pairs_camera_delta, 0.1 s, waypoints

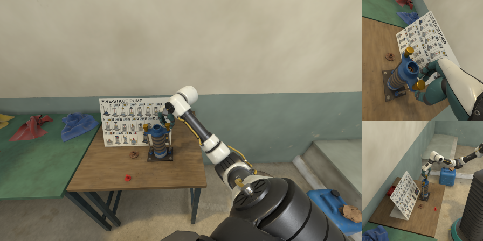R -68 19 760, 0 76 65, -76 -42 49, 32, tips 14 23 125, 24 70 125, 6 70 126, -10 39 64, -22 39 58. Base. Head -42 41. Camera 756, 0 -76 -65

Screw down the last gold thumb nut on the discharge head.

position x=+0 y=-1 z=-1 rotation rx=+0.1 ry=-38.1 rz=-31.7 grip=+1 thumb thumb_x=+0 thumb_y=+0 thumb_z=+0 index index_x=+0 index_y=+0 index_z=+0 middle middle_x=+0 middle_y=+0 middle_z=+0 ring ring_x=+0 ring_y=+1 ring_z=+2 little little_x=+1 little_y=+0 little_z=+1 | base forward=+0 left=+0 turn_left=+0.0 | head pan=+0.8 tilt=+0.0
